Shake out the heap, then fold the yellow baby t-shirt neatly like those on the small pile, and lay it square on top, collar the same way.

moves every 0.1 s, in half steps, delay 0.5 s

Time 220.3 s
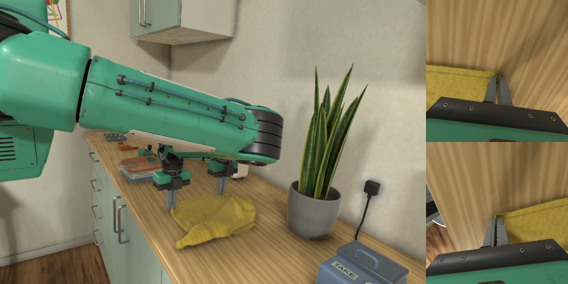C514 R471608440500600501582499558002e518524365 L514607474500600500581500558005e426533498

R488428500497498501500 L490428501500498500500
R485426502499496502500 L487426501e495466516
R483428504 L485426505500496500500e494462517
R482428505500496500500 L482426505
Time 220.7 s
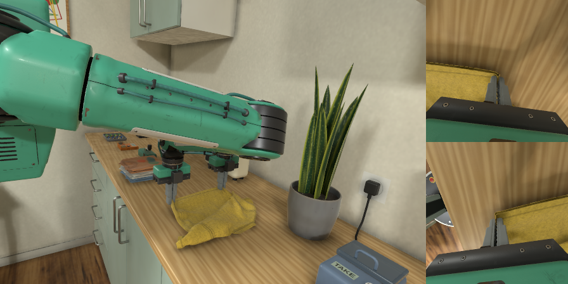C514 R470602439500600500582500558002e519522364 L514601474500600500581500558003e426530499

R481434507500496500500 L482432505500496500500
R480442509500496500500 L481442507
R479454510 L482452510500498500500
R479466510500498500500 L481466512500498500500
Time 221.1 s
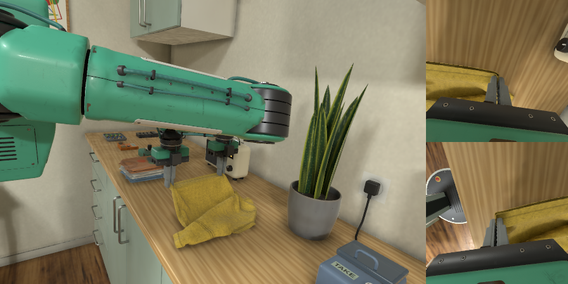C514 R468587440499600500581501559002e520514365 L512586475500600500581500559003e424524503

R481482514 L481482514500498500500
R478498519 L481498519
R476514527 L477512525
R472524532 L472524532
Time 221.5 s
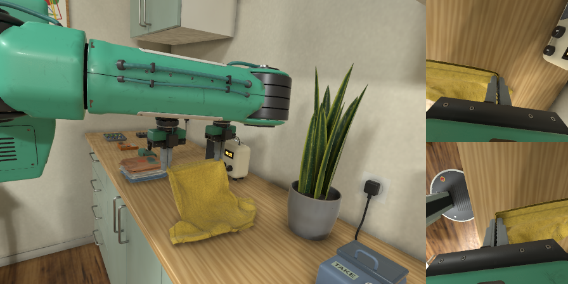C514 R465574442499600500579500561002e520507367 L509572477500600500579500561003e421517507

R469534537 L468532539e468512517
R467540541 L466540542e468512517
R469544542 L466544542
R470544540 L470544540
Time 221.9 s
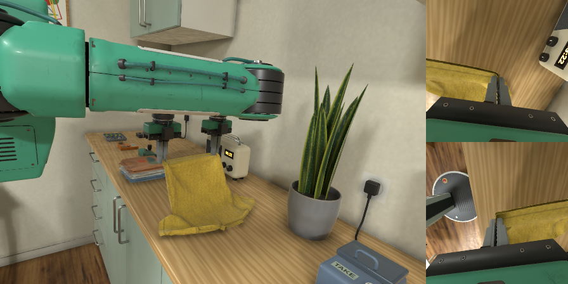C514 R461571446500600500579500562002e518505372 L505570481500600500579500562003e417515510

R473542535 L475540536
R476542530 L477542533
R479542529 L477542528
R480544528 L478544527
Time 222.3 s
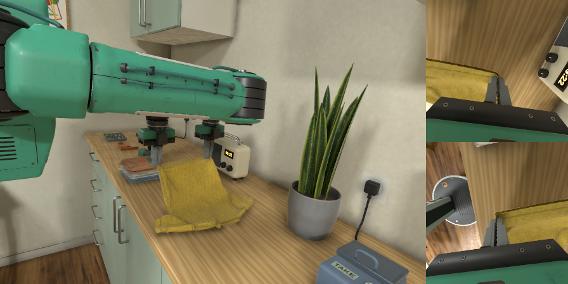C514 R454579454500600499579501562002e512509381 L498578489500600500579500562003e409518514

R479546525 L481546526
R481548523 L482546524
R484544521 L484544521
R488540516 L487538517
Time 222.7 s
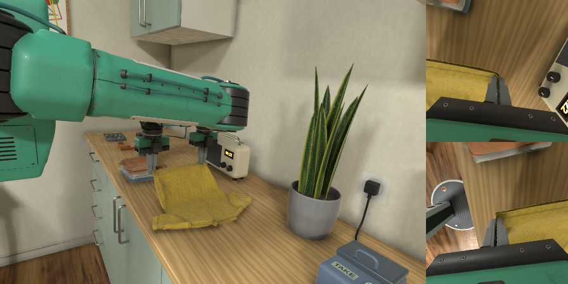C514 R449588462500600499579501562002e505515388 L493587497500600500579500562003e403522517

R492528509 L491528511
R492520505 L494520506e501504498
R496508502 L496510502
R498502499 L498500499
